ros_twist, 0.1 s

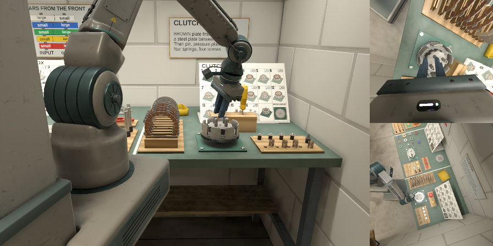R 507 -188 917, 21 25 -95, 66 68 32, 18. Base. Camera -351 -319 1155, 91 27 -31, 29 -96 1

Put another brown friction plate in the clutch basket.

twist: {linear: {x: -0.047, y: 0.205, z: 0.053}, angular: {x: -0.21, y: 0.27, z: -0.50}}
gripper: {position: 0.018}
cmd_vel: {linear: {x: 0.000, y: 0.000}, angular: {z: 0.00}}
